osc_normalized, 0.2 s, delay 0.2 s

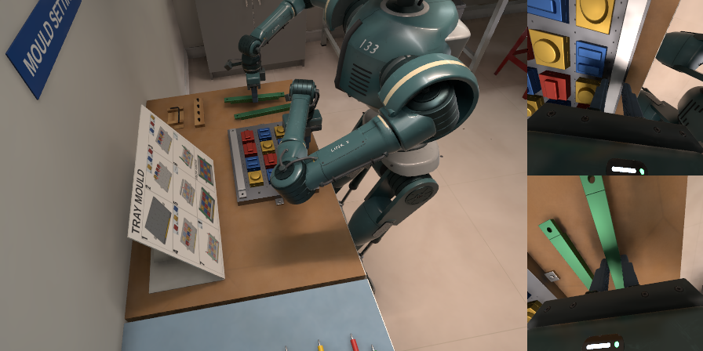R 348 -362 31, 0 -1 -100, -7 -100 1, 22. L 239 -49 53, 0 0 -100, -100 -1 0, 26. Base. Camera 426 718 832, -5 -65 -76, -99 15 -6

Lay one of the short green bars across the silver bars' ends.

[-0.008, 0.298, 0.086, 0.001, -0.003, 0.037, 1.00, 0.067, 0.290, 0.069, 0.006, 0.000, 0.000, 0.53, 0.000, 0.000, 0.000]
